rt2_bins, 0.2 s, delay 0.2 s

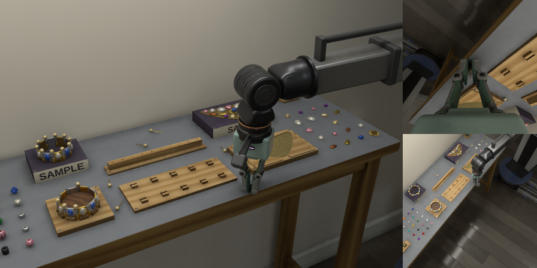R 800 35 875, -1 -3 -100, 80 -60 0, 8. Base. Camera 1119 754 1447, -24 -83 -50, -96 28 0

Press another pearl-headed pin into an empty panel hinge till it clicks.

0 141 127 139 143 125 132 255 128 128 128
